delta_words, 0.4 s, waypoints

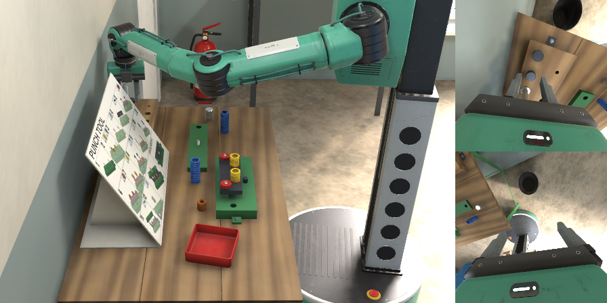R 37 626 2008, 0 100 0, 14 0 99, 110. L -296 872 1687, 1 100 0, 99 -1 15, 40. Base. Camera 962, 1 53 85, 100 -2 0

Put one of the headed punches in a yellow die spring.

R right 0 L down 23 near 3 tipaway 0 B500500500
